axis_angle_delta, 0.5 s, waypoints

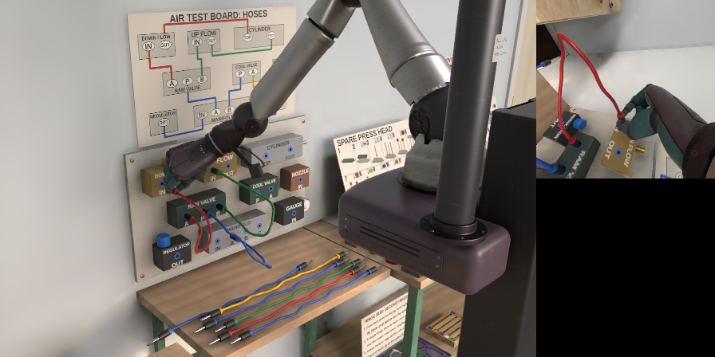R 597 197 1151, 68 4 -73, -7 100 -1, 3, tips 17 34 124, 16 58 125, 6 45 62, -10 43 56, -22 42 51. Base. Camera -405 790 1604, 71 -61 -35, -66 -75 0

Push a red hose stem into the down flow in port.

position: 1.2 -0.1 0.1; rotation: 0.05 -0.50 0.87 1.0; gripper: 0.0; thumb: 0.0 1.0 -0.3; index: 0.1 -0.9 -0.3; middle: 0.0 0.0 0.1; ring: 0.0 -0.1 0.0; little: 0.1 -0.1 0.1
base: 0.0 0.0 0.0
